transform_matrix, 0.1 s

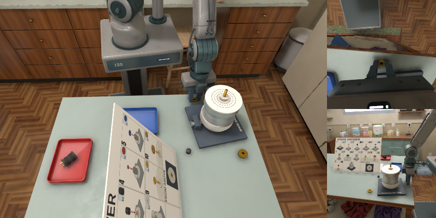R 404 204 13, 1 0 -100, -2 100 0, 21. Base. Camera 892 -24 627, -59 13 -80, 20 98 1
matrix: -1.000 -0.024 0.008 0.404 -0.024 1.000 0.003 0.204 -0.008 0.003 -1.000 0.013; gripper: 0.021
base: 0.000 0.000 0.000

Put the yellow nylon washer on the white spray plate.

matrix: -1.000 -0.024 0.009 0.404 -0.024 1.000 0.004 0.204 -0.009 0.004 -1.000 0.021; gripper: 0.017
